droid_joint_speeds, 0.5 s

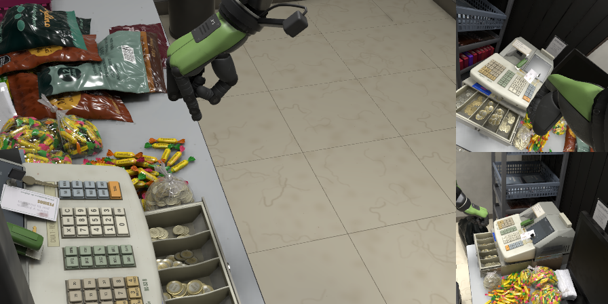R joints -51 136 135 -44 136, 426 -263 1056, 2 2 -100, 100 -1 2, 0, tips 22 44 81, 18 49 125, 6 44 74, -10 40 66. Torso joints 829. Camera 562 358 1538, -21 -72 -66, -97 26 2

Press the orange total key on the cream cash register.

[0.33, -1.16, -0.10, 0.15, -1.00, 1.00, 0.000, 0.000, 0.000, 0.000, 0.000, 0.000, 0.000, 0.000, 0.000, 0.000, 0.000, 0.000, 0.000]
